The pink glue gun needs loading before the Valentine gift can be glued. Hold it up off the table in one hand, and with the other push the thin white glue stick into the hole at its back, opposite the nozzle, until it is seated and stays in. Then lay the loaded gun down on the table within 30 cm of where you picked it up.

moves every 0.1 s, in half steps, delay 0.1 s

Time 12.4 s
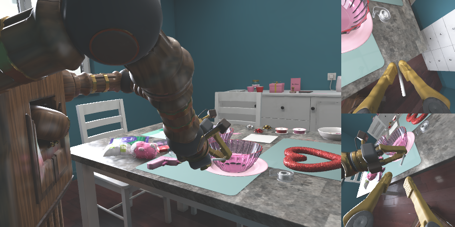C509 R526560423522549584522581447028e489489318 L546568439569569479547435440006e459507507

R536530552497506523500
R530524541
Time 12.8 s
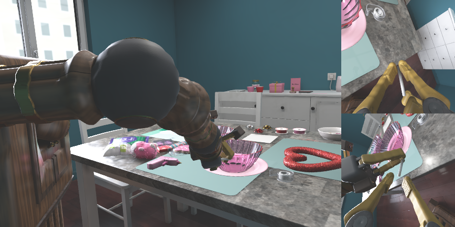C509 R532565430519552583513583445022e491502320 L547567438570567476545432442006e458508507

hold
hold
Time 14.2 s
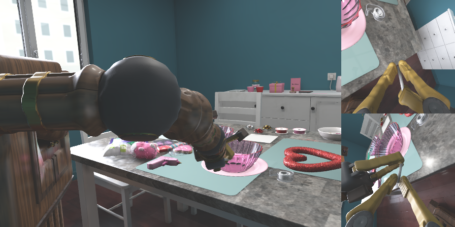C509 R535566432519552583512583445005e492507323 L547568438570567476545432442006e458509507

hold
hold
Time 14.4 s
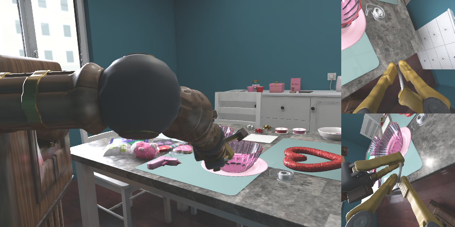C509 R534566432519553583512582445005e492506323 L547567438570567476545432442006e458509507

R490494502501500499500
hold
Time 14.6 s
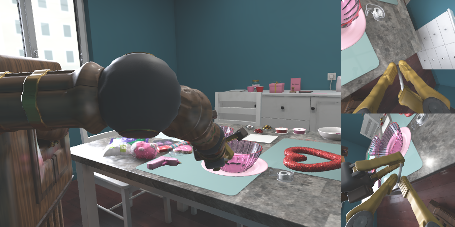C509 R534566432519553583512582445005e492506323 L547567438570567476545432442006e458509507

hold
L497502500500500500512
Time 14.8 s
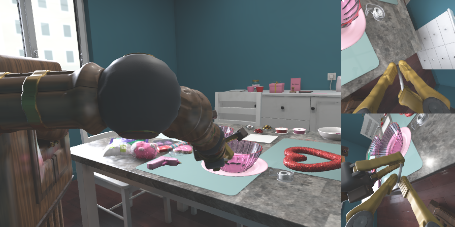C509 R534566432519552583512583445005e492506323 L547567438570567476545432442006e458509507

hold
R492496503
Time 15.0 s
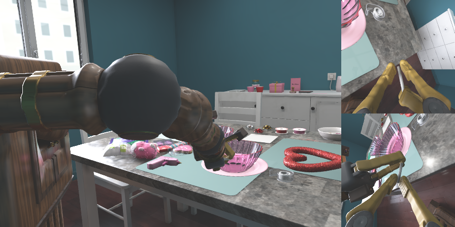C509 R534566432519552583512583445005e492506323 L547568438570567476545432442017e458509507

hold
L500494508
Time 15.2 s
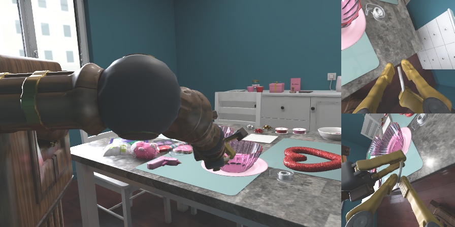C509 R534566432519552583512583445005e492506323 L547568438570567476545432442018e458509507

L509486525
L503482548504498501532
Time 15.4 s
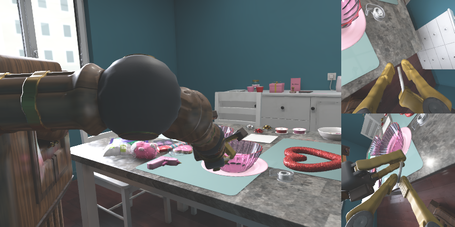C509 R534566432519552583512583445005e492506323 L547568439570567476545432442018e458509507

L485486569511496506500
L454496584517494508500
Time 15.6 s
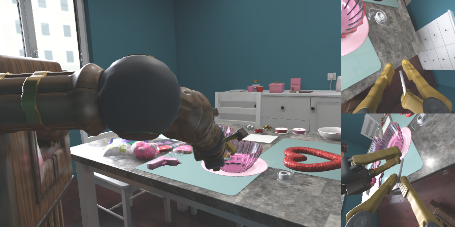C509 R534566432519552583512583445005e492506323 L548566443570567477545433442026e457507508

L426508590521492512500
L408516592526490514500
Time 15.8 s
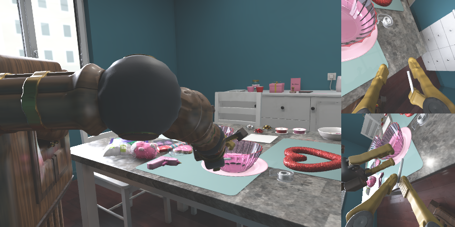C509 R534566432519552583512583445005e492506323 L545566450569570481548437439050e454505511

L398520590527490515500
L395522590530488515500
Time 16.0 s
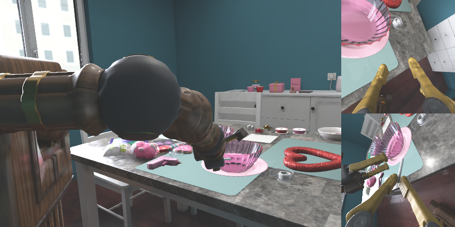C509 R534566432519552583512583445005e492506323 L537567457567573488551443436050e449504515

L394522592530488515500
L394522592530488515500
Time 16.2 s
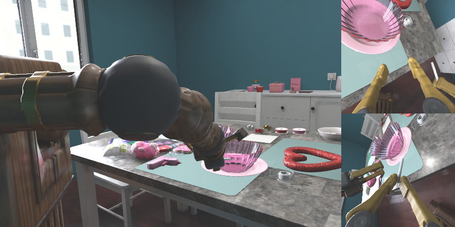C509 R534566432519552583512583445005e492506323 L527569466563577498557452433050e440503521

L394522592528488517500e449508526
L394522592528488517500e448512525
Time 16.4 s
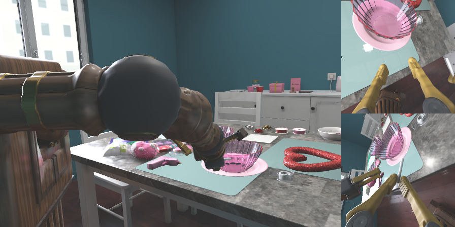C509 R534566432519552583512583445005e492506323 L521570472561579504559457432050e437503522

L394522592528488517500e444516523
L394520592530488515500e444516521
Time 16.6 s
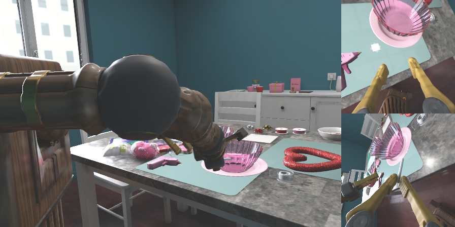C509 R534566432519552583512583445005e492506323 L512572479557581512564465431050e430504525

L395522590530488515500e446516518
L399522586530490515500
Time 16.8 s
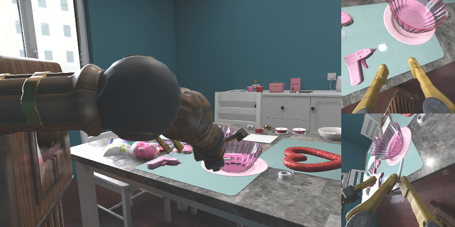C509 R534566432519552583512583445005e492506323 L502574488553582523568476431050e420507529

L405528580527490515500
L415536573526490514500
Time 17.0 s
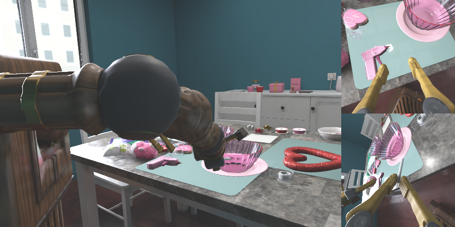C509 R534566432519552583512583445005e492506323 L496576494550582528570482431050e417507529

L423544567524490512500
L434548556520492511500
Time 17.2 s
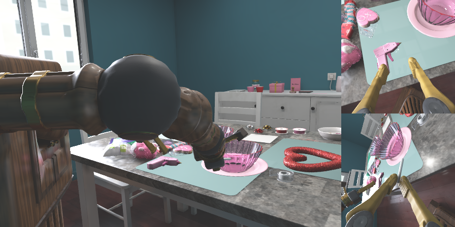C509 R534566432519552583512583445005e492506323 L489579499546582535572489432050e411509530

L447546546519494510500
L461536532513494507500
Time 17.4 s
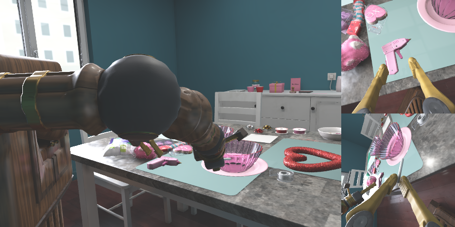C509 R534566432519552583512583445005e492506323 L484583504542581541574495433050e408510531

L476520519
hold
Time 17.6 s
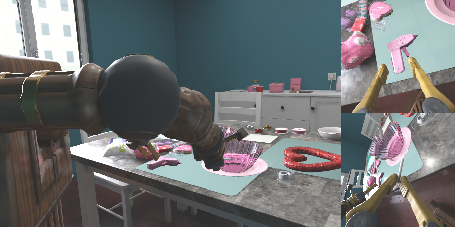C509 R534566432519552583512583445005e492506323 L481586507540580544575499434050e407511531

hold
hold
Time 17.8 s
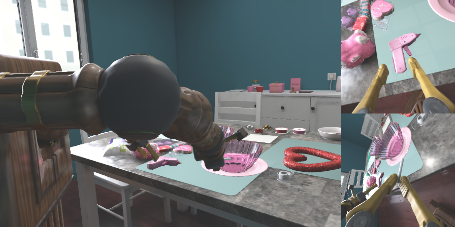C509 R534566432519552583512583445005e492506323 L481587507540580545575500434050e407511531

hold
hold
L501504501500502500494
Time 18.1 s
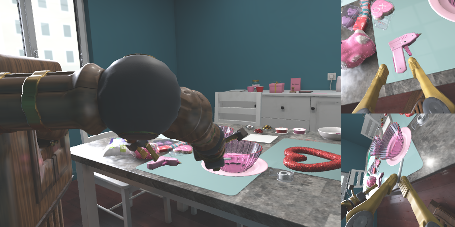C509 R534566432519552583512583445005e492506323 L481587507540580545575500434050e407511531

L504508501
L506514503
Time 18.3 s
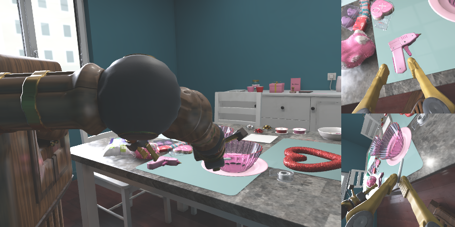C509 R534566432519552583512583445005e492506323 L481587507540580545575500434044e407511531

L506518503
L503524503
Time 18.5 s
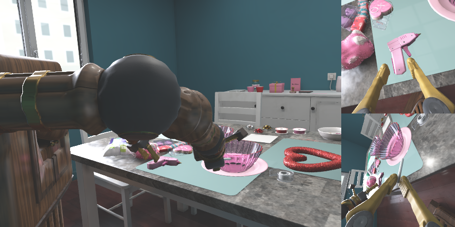C509 R534566432519552583512583445005e492506323 L482588507540580545575500434044e408511531

L500526500
L499526501
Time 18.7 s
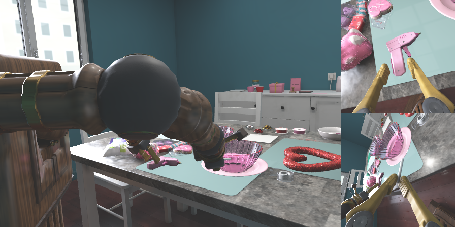C509 R534566432519552583512583445005e492506323 L482590508540580545575500434044e409511531

L497524500
L496522501
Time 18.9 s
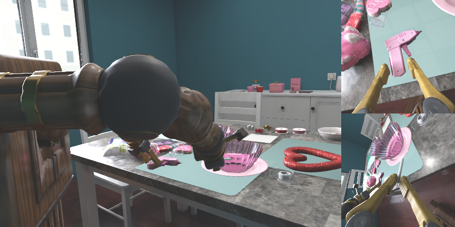C509 R534566432519552583512583445005e492506323 L483592508540580545575500434044e411512530

L496518501
hold
